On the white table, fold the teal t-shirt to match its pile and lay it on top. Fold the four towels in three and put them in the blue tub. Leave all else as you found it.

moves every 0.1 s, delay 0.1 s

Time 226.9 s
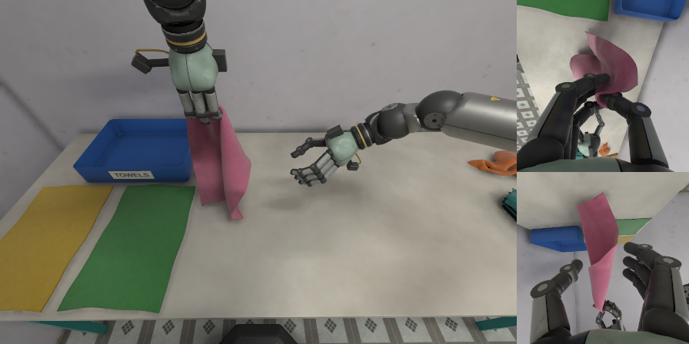C548 R530601352418557500500500400061t500460645i523539647m500539647r477539647e633542287 L477562354500597526500474597000t500503642i523501642m500485648r477500643e418486289 E500548

hold
L499499499500506500500
L499498500500513500500
L498497500500516499500
L498497500499516499500
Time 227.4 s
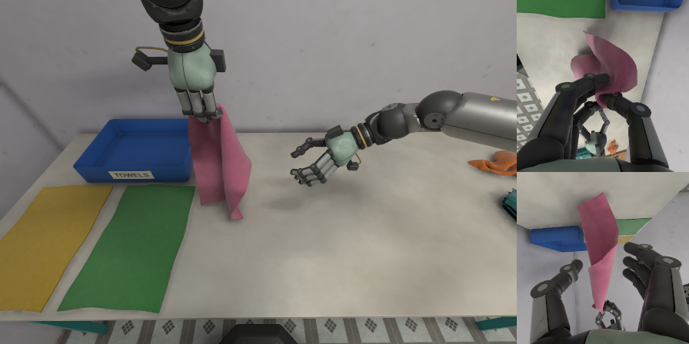C548 R530601352418557500500500400061t500460645i523539647m500539647r477539647e633542287 L477561355504597525515474595000t500503642i523501642m500485648r477500643e415486289 E500548

L498498501499516500500
L499498502500516500500
L499497501500516500500
L499497501499516500500
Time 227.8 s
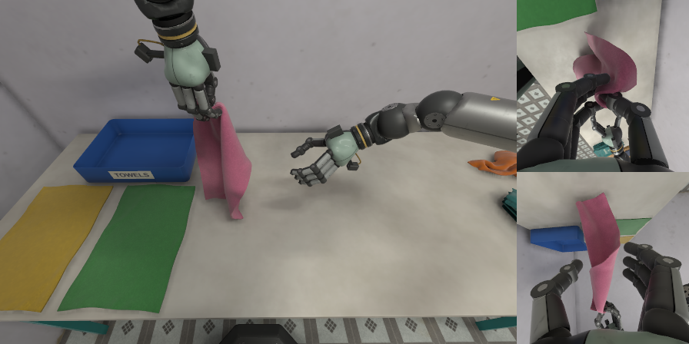C548 R530601352418557500500500400061t500460645i523539647m500539647r477539647e633542287 L477560355509597523538476589000t500503642i523501642m500485648r477500643e413487288 E500548

L499497501499515500500
L499497502500515500500e502498499
L499496502500516500500
L499496501500516500500
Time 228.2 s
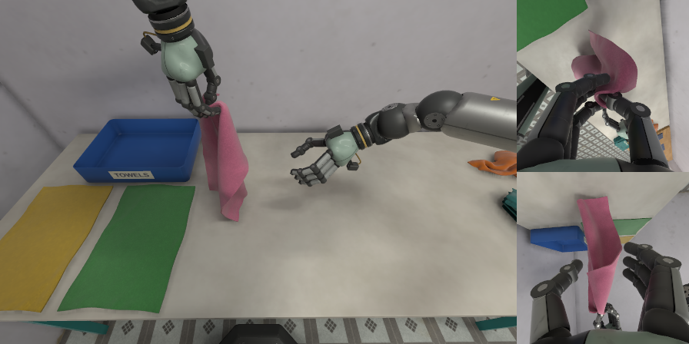C548 R530601352418557500500500400061t500460645i523539647m500539647r477539647e633542287 L477559357514597519558477578000t500503642i523501642m500485648r477501643e413487287 E500548

L499497502500516500500
L498497502499516500500
L498497502499516501500
L499496502500515501500
